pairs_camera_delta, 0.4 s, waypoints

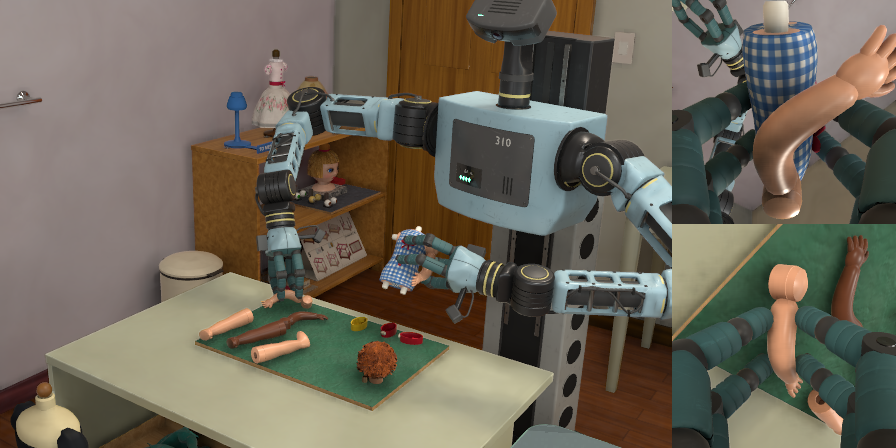R -97 141 1725, 12 99 -12, 27 -15 -95, 12, tips 19 -14 130, 19 15 131, -19 15 131, -19 -14 131. L 131 57 1487, -87 -23 44, -29 -47 -83, 29, tips 18 23 130, 19 -22 131, -19 -21 131, -19 26 130. Base. Camera 733, 2 -95 -32

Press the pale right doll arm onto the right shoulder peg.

R: position x=+0 y=+1 z=+0 rotation rx=+0.1 ry=-0.1 rz=+0.2 grip=+27 thumb thumb_x=+0 thumb_y=-13 thumb_z=+1 index index_x=+0 index_y=+13 index_z=+0 middle middle_x=+0 middle_y=+12 middle_z=+0 ring ring_x=+0 ring_y=-13 ring_z=+0 | L: position x=+0 y=+0 z=+0 grip=-15 thumb thumb_x=-1 thumb_y=-26 thumb_z=-10 index index_x=+3 index_y=+43 index_z=-28 middle middle_x=+3 middle_y=+41 middle_z=-26 ring ring_x=+3 ring_y=-41 ring_z=-23 | base forward=+0 left=+0 turn_left=+0.0
